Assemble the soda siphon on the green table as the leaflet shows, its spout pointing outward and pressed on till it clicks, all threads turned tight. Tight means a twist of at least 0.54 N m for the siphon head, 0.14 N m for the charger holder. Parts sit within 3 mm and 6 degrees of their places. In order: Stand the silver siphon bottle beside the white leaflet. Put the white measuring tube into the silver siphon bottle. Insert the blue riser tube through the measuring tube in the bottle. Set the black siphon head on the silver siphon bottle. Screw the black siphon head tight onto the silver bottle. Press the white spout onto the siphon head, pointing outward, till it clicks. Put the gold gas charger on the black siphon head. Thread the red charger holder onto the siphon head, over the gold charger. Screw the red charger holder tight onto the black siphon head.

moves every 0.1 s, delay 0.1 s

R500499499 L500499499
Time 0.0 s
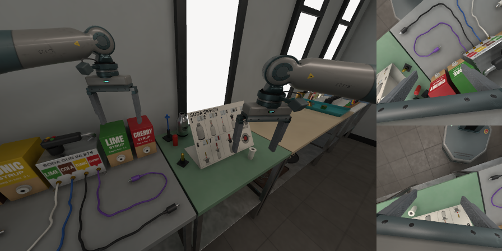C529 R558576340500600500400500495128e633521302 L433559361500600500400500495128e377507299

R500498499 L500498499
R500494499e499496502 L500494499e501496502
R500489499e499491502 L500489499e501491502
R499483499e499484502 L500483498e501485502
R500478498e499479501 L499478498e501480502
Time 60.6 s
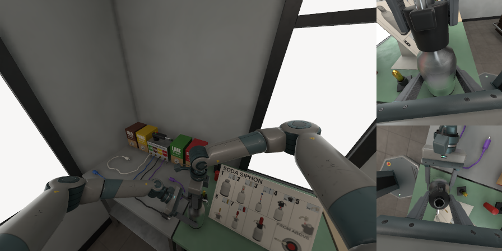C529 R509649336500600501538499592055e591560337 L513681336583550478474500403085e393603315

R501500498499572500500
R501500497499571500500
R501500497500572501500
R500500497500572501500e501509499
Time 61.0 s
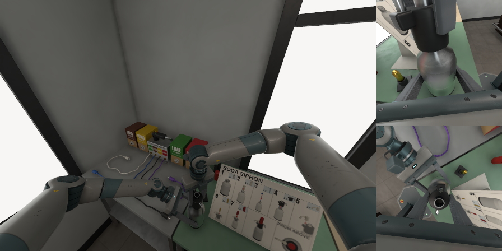C529 R509648336500600501597500525055e591562337 L513680336583550478474500403085e393603315

R500500498500572501500
R500500498499571501500
R500500498499571501500
R500500498500571501500e500509499
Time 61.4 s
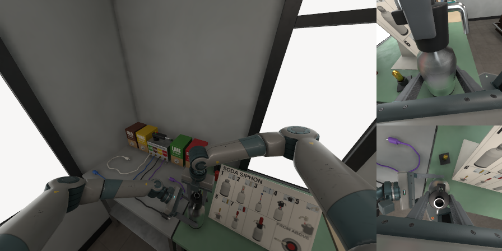C529 R509649337500600500584500446055e592566336 L512681336583550478474500403085e393603314

R500500498500568501500
R500500498500549500500
R500500498500527500500
hold
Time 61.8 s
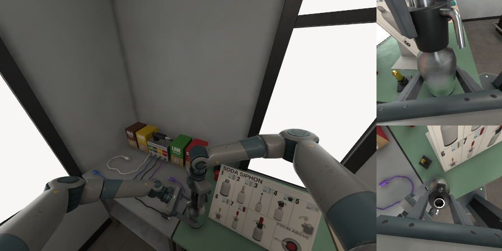C529 R509649336500600500537500407055e592568336 L512681336584550477474500403085e393604314

hold
hold
hold
R500499498500500500540
R500499498500500500540
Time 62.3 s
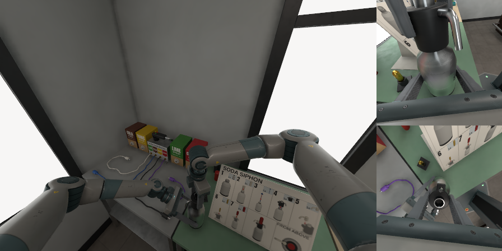C529 R509649336500600500535500406055e592568336 L512681336584550478474500403085e393604314

R500499498500499500540
R500499499500499500540
R500499499500500500533
hold
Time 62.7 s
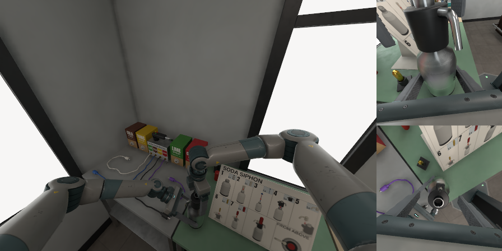C529 R509649336500600500535500406128e592568336 L512681336584550477474500403085e393604314

R500499499500488500500
R500499499500467500500
R500499499500447500500e499493501
R500499499500436500500
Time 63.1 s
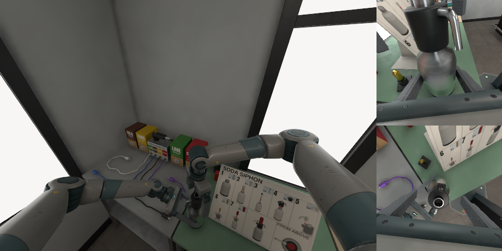C529 R509649336500600500553500415128e592567336 L512681336584550477474500403085e393604314

R500499499500432501500
R500499499500431500500e499492501
R500499499500431500500
R500499499500431500500
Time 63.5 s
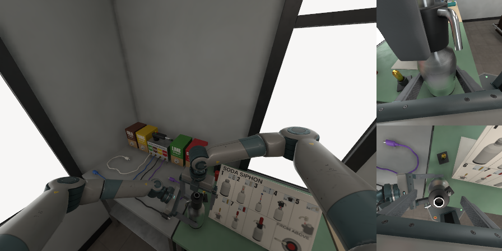C529 R509649336500600500597500477128e591564336 L512681336584550477474500403085e393604314

R499499499500431500500e499492501
R500499499500431500500
R500499499500431500500
R500499499500431501500e498491501
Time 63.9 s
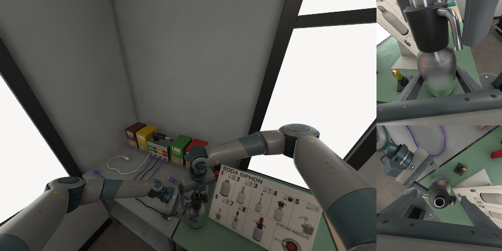C529 R509649336500600500584500554128e591562337 L512681336584550477474500403085e393604314

R500499499500431501500
R501499499500431500500
R500498499500443500500
R500499499500464500500
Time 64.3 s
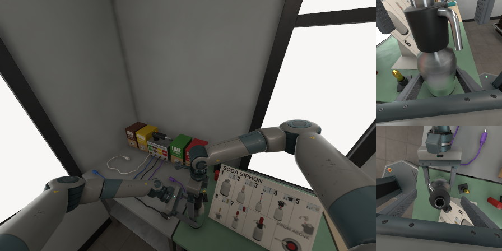C529 R509648336500600500521500598128e591558337 L512680336584550477474500403085e392603314

hold
hold
hold
hold
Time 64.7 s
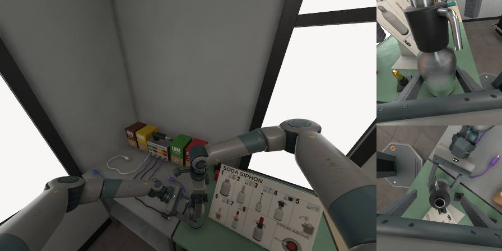C529 R508648336500600500499500600128e590558337 L512680336584550477474500403085e392603314

R501499498500500500460
R501499498500500500460
R500499498500500500460
R500499499500500500460
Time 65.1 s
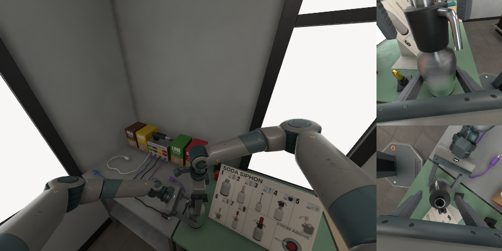C529 R509648336500600500499500600087e591558337 L512680336584550477474500403085e392603314

R500499499500500500460
R500499498500500500490
R500499498500504500490
R500499498500523500490 L500499499
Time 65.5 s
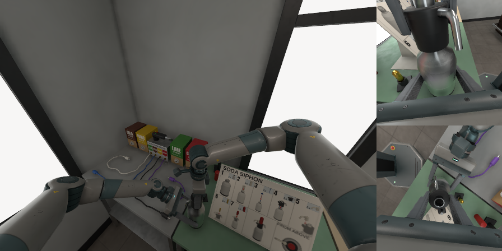C529 R509648336500600500499500600055e591558337 L512680336584550477474500403085e392603314

R500499498500545500500e499503500
R500499499500562500500
R500499499500569500500
R500499499500571500500
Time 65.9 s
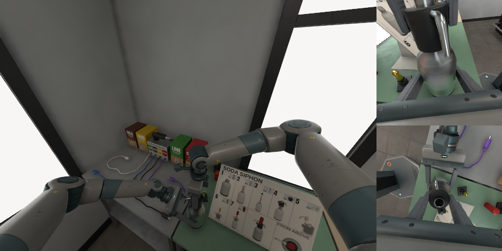C529 R509649336500600500547500588055e591560337 L512680336584550477474500403085e392603314

R500499499500572500500e501508499
R501499498500572500500
R501499498500572500500
R501499498500572500500e500509500
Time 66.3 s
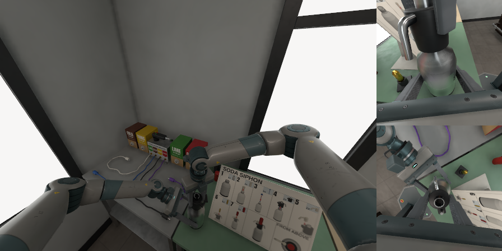C529 R509651336499600500597500525055e592565336 L512683336584550477474500403085e393605314

R501499499500572500500
R501499499499572500500
R501499498499568500500e500509499
R501499498500549500500
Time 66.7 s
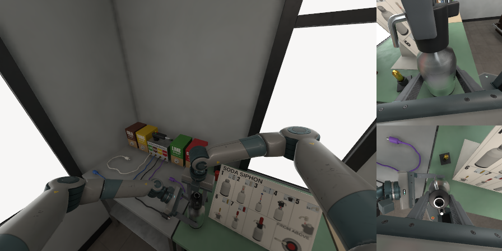C529 R509649336500600500584500446055e592566336 L513680336584550477474500403085e393603314

R501499498500527500500
hold
hold
hold
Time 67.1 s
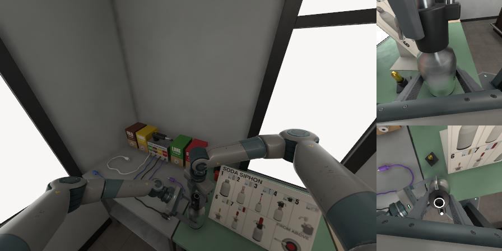C529 R509650336500600501565501424055e592567336 L512681336583550475471500404085e394604315

hold
R500499499500504500519
hold
hold
